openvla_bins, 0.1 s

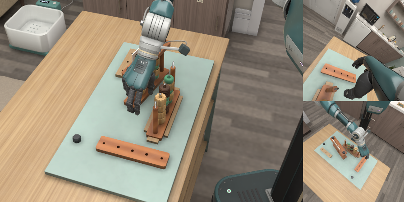R -26 -2 1177, 1 69 72, -50 63 -60, 76, tips 15 1 124, 23 92 125, 7 93 125, -10 40 66, -21 39 60. Base. Camera 1064, 0 -69 -72

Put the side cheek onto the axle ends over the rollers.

124 140 129 129 120 120 203 128 128 128 128 128 128 128 128 128 128 128 128 128 128 128 128 128 128
